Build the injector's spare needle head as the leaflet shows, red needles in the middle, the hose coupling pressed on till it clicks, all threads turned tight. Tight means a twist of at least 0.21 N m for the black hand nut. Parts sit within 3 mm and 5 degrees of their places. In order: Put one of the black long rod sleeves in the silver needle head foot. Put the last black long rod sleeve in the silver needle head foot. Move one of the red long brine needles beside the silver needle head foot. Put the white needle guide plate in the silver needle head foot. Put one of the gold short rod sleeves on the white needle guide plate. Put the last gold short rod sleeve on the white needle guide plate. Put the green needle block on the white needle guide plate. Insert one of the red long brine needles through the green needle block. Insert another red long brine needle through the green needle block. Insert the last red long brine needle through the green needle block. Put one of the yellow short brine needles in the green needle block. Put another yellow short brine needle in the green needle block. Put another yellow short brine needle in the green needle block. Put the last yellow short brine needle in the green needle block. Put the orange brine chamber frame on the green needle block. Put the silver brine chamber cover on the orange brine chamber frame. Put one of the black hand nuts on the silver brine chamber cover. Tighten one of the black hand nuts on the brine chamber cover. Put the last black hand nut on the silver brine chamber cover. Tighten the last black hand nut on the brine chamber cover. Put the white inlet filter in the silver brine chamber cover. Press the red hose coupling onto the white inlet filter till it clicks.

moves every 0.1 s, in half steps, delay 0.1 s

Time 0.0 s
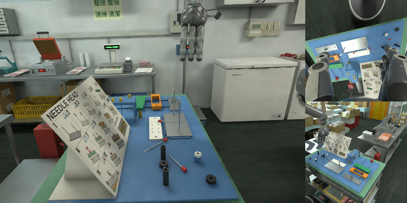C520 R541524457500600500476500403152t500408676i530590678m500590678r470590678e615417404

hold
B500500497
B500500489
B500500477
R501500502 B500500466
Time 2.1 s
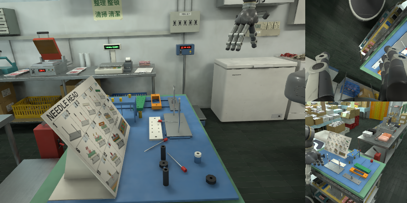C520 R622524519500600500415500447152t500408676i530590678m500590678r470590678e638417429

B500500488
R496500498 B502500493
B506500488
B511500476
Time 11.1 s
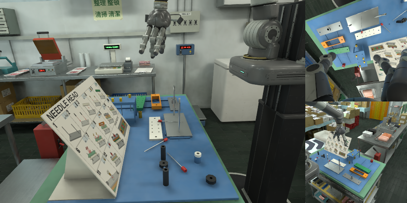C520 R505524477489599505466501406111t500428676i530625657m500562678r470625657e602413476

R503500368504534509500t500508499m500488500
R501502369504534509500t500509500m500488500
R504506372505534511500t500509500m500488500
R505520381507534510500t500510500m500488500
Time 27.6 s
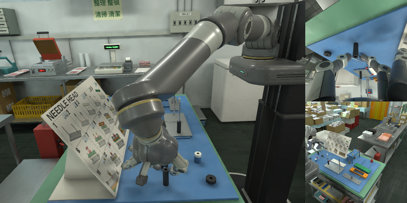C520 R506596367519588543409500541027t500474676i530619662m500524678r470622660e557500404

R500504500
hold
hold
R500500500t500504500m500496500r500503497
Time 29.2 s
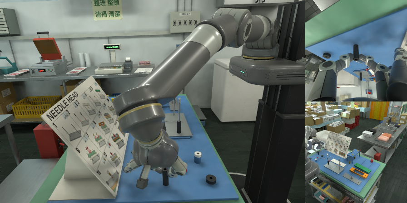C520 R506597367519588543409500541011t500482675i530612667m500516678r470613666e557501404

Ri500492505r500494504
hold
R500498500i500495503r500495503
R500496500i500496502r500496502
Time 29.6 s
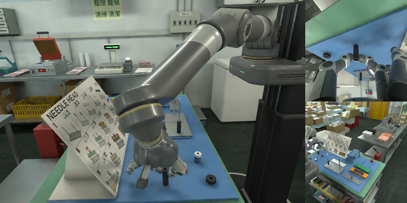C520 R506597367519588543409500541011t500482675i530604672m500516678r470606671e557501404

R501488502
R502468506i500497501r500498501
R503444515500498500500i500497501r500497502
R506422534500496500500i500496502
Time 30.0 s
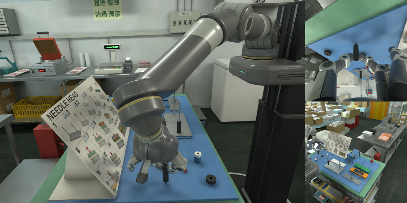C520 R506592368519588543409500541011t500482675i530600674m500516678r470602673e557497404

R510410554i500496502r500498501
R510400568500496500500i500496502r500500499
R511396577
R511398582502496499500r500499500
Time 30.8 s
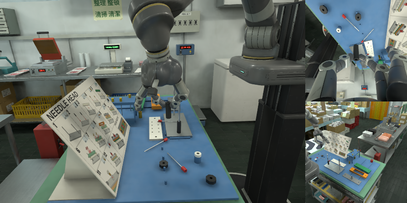C520 R511554399516589542406500535011t500482675i530595676m500516678r470595676e569448422

R519482625
R519494629502496499500
R519496632502496499500
R519498632502496499500
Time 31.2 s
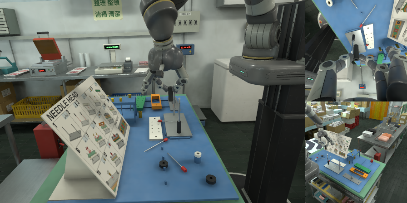C520 R515550427514589543405500531011t500482675i530595677m500516678r470595676e575434435

R519500632502496499500
R520500631502494499500
R519498629
R519498625501496502500
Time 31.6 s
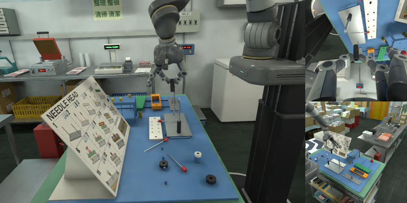C520 R520550456513589544404501528011t500482675i530595677m500516678r470595676e580425448

R518500613501496502500
R516500595502496499500
R511498574
R506498552
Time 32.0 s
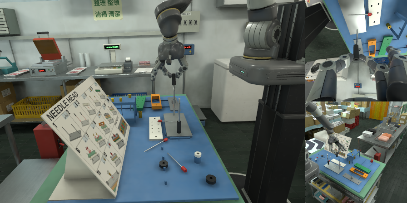C520 R523550479512589544403501525011t500482675i530595677m500516678r470595676e585420458

R505500533501498502500
R503500515
R501500504
hold
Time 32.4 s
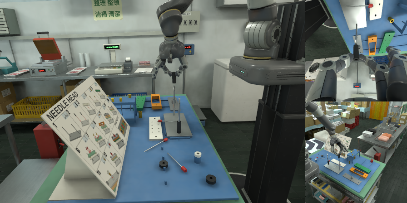C520 R524550485511589545403500524011t500482675i530595677m500516678r470595676e586419461

hold
hold
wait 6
R501502502501500502500
R503506501
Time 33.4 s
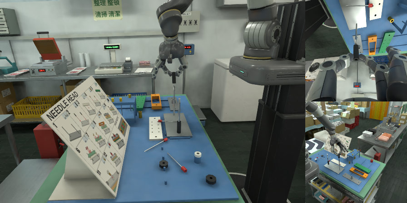C520 R524550485511589545403500524011t500482675i530595677m500516678r470595676e586419461

R504508499502502503500
R502510499e501502487
R502510499502500503500
R502508499
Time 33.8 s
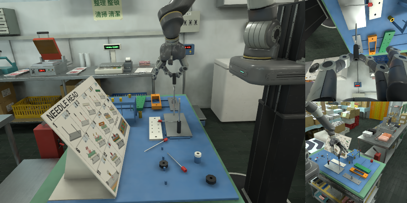C520 R525552485510588546403498525011t500482675i530595677m500516678r470595676e586420460

R500508500
R500508500
R500508500
R500508500
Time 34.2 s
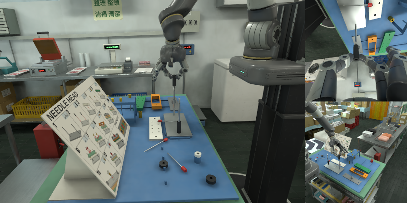C520 R525554485509588547403497525011t500482675i530595677m500516678r470595676e585420458

hold
R500502500
hold
hold
R500510500
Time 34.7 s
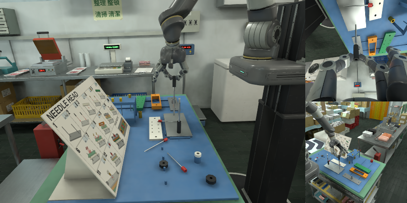C520 R525555485509588547403497525011t500482675i530595677m500516678r470595676e584421458

R500522500
R500540500
R500554500
R500564500
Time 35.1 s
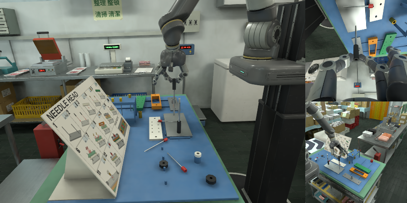C520 R525560485509588547403497525011t500482675i530595677m500516678r470595676e581423456

R500566500498500501500
R501568502
R501566502
R500566500
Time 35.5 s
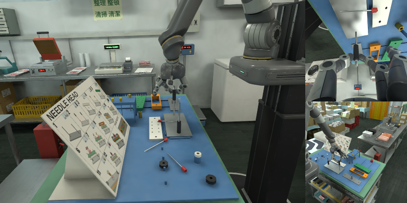C520 R525575485509588547403497525011t500482675i530595677m500516678r470595676e570430450

R499566498
R500560500
R501550502
R500534500
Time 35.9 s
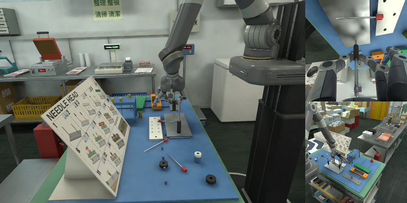C520 R525589485509588547403497525011t500482675i530595677m500516678r470595676e561439445

R500520500
R500508500
hold
hold
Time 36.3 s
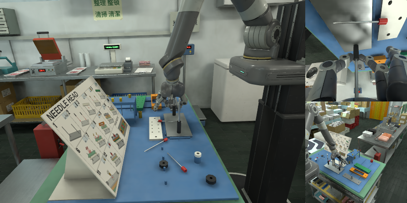C520 R525595485509588546403497525011t500482675i530595677m500516678r470595676e557443443

Rt500507497m500489496
Rt500502499m500496499
Rt500499500m500501500
Rt500498500m500502500
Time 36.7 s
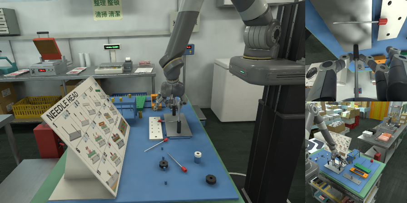C520 R525594485509588546403497525013t500481676i530595677m500517678r470595676e557443443

Rt500497500m500503500
Rt500496500m500504500
Rt500495500i500515492m500505500r500514493
Ri500522487r500520489
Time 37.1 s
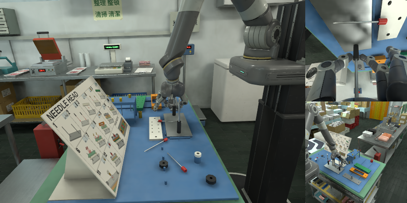C520 R525594485509588546403497525020t500478676i530595676m500521678r470595676e557443443

Rt500497500i500522486r500522486
Ri500514490r500515489
Ri500509493r500510492
Ri500505495r500506495
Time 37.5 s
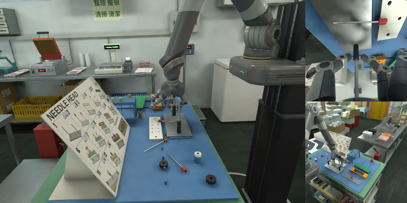C520 R525594485509588546403497525026t500474676i530620661m500524678r470619661e557443443

Ri500503497r500504497
Ri500503497
R500498500r500501499
R500490500
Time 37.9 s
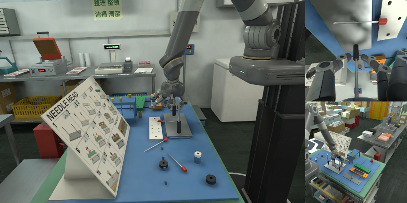C520 R525594485509588546403497525027t500474676i530621661m500524678r470625657e557443443

R500478500i500505496
R500458500
R501440502i500503497
R501430502
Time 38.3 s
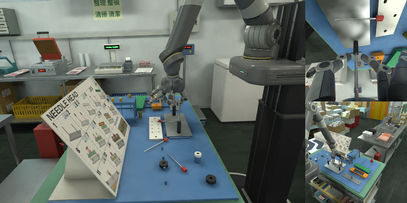C520 R524587485508588546403496525027t500474676i530625657m500524678r470625657e561439445

R503428501
R500428500
R499428498
R500436500
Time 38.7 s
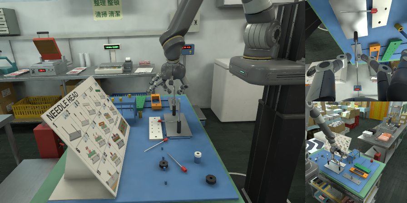C520 R525571485508588546403496525027t500474676i530625657m500524678r470625657e572429451

R500446500
R500462500
R498476501
R498490501
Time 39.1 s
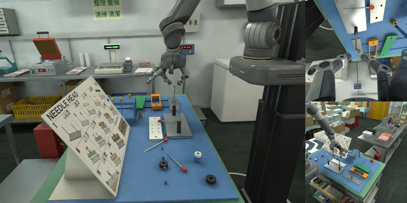C520 R525561485508588546403496525027t500474676i530625657m500524678r470625657e581423456

hold
hold
Rt500496502m500503501
Rt500482506m500519505
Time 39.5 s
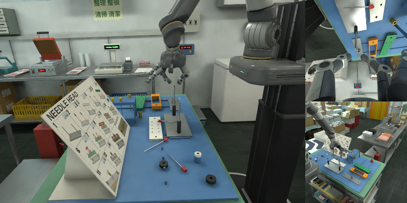C520 R525560485509588546403497525027t500474676i530625657m500524678r470625657e581423456

Rt500457506m500543505
Rt500442500m500554500
Rt500451495m500546495
Rt500470493m500527494
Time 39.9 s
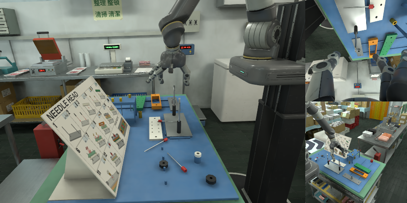C520 R525560485509588546403497525121t500428683i530625657m500572683r470625657e581423456

Rt500486494
Rt500494497
hold
R499498498498496501500t500507500m500492500
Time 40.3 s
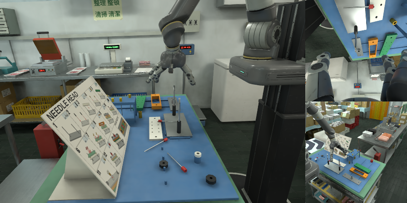C520 R525560485509588546403497525152t500409676i530625657m500590678r470625657e581423456

R498492497498490501500t500512500m500489500
R496484493496482501500t500511500m500489500
R491476489491470501500t500509499m500490499
R487476487487458502500t500507499m500490499
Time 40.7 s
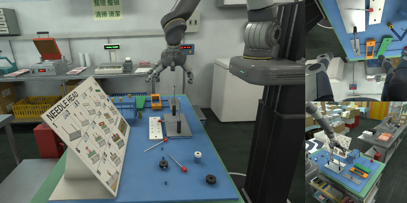C520 R524558484503590544401497514134t500420677i530625657m500577679r470625657e584421458

R484484484483446504500t500506499m500490499
R481494482482440502500t500506500m500488500
R478498478480436499500t500507500m500487500
R477500480482440498500t500508500m500487500
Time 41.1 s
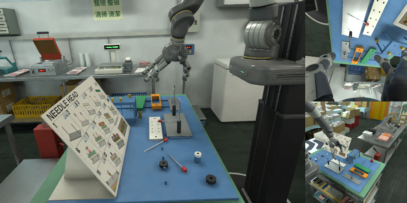C520 R519555480486594531404495473113t500427676i530625657m500563678r470625657e593416466

R480500485483448497500t500509500m500488500
R481498486485452496500t500509500m500488497
R481498486485454496500t500509500m500488492
R483500485486456493500t500509500m500487487
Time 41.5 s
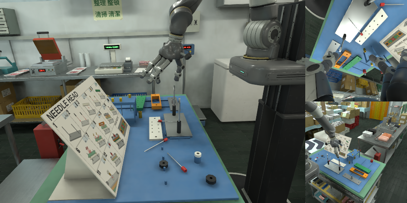C520 R515555475480597512423492437087t500437676i530625657m500547676r470625657e595415471

R481500486487456492500t500510500m500487486
R480502485486452490500t500510500m500489490
R479502483487450487500t500510498m500490495
R479510483488450489500t500511491
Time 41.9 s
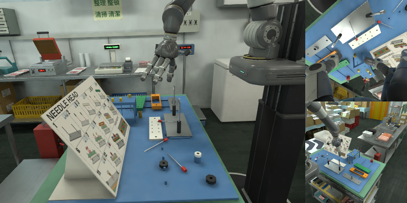C520 R511555472485599497449490415060t500447676i530625657m500531661r470625657e591416475

R479528483488452489500t500512486m500495500
R481552486491460489500t500511484m500495500
R487578492496474493500t500511489m500495500
R494598494498486497500t500508495m500496500
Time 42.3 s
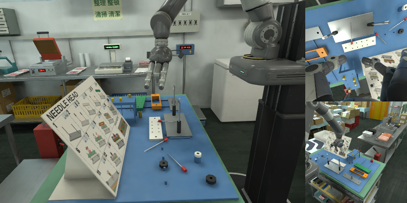C520 R506563468496599487478486403038t500463661i530625657m500524660r470625657e578421479

R498612497497494499500t500507499
R500612500t500506501
R501598502t500507501
R503572501
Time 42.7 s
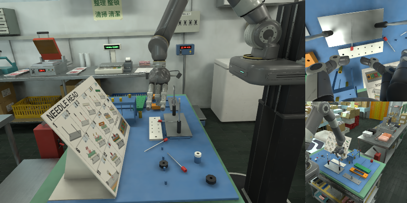C520 R506587468499599485482486403026t500472658i530625657m500521660r470625657e560433482

R503546501t500505500
R501524502t500500499i500499501m500497499r500499501
R501508502501500502500t500501500i500500501m500499500r500501500
Rt500501499i500499501m500497499r500499501
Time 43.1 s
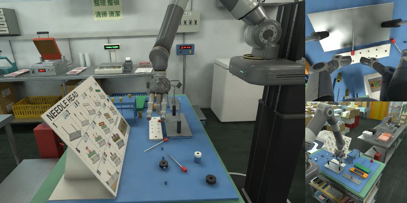C520 R506596468498599486482485403021t500476658i530625657m500520660r470624657e552440484

R500500500t500502500i500499500m500501500r500499500
Ri500500499r500500499
Rt500501500i500504497r500504497
Ri500503497r500505496
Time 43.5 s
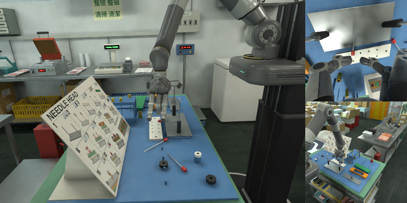C520 R506596468498599486482486403020t500477658i530620661m500520660r470620661e552440483

Ri500504496
Ri500502499r500501499
hold
hold
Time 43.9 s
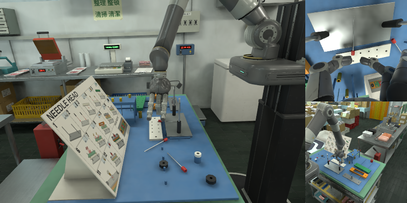C520 R506596468498599486482486403020t500477658i530626656m500520660r470625657e552440483

R500508500499500503500
R499518503501500504500
R499532503502500506500
R498538501503500508500
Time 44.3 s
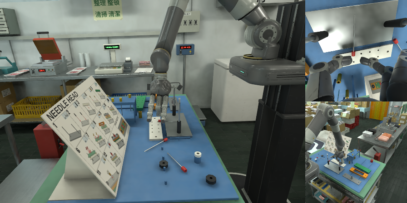C520 R506599468496599486483486403020t500477658i530624658m500520660r470625657e551441484

R498536501
R498528501
R501520502
R500512500
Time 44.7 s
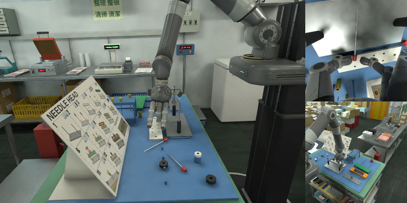C520 R506607468493599487483486402020t500477658i530624658m500520660r470625657e546446485

R500506500
hold
hold
Rt500504500m500496500
Rt500505500
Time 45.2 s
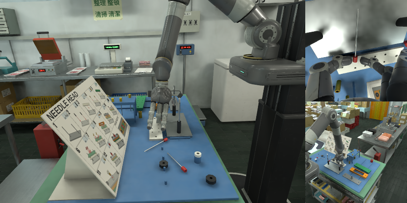C520 R506608468493599487483486402020t500477658i530624658m500520660r470625657e545447485

Rm500495500
Rt500504500m500495500
Rt500503500m500495500
Rt500503500m500495500
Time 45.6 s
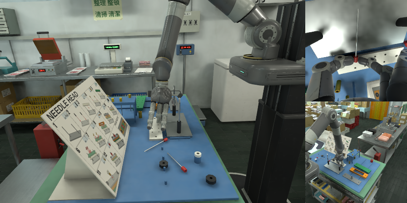C520 R506608468493599487483486402009t500483658i530624658m500514660r470625657e545447485

Rt500499500m500499500
Rt500501498i500499500m500497498r500497502
Rt500502498i500496503m500496497r500493506
Rt500503498i500495504m500495498r500493506
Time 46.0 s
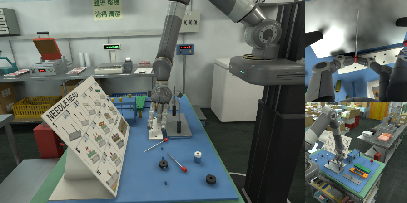C520 R506608468493599487483486402006t500483658i530621660m500512660r470623658e545447485

Ri500497502m500496499r500492506
Rt500503499i500499501m500496498r500492506
Rt500504499i500499501m500495498r500492506
Rt500504498i500498501m500494497r500492505
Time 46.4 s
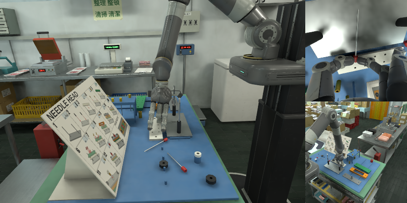C520 R506608468493599487483486402006t500483657i530613667m500512659r470613666e545447485

R500498500i500497502r500492505
R500492500t500504498i500497502r500492505
R500470500i500495503r500492505
R502444499
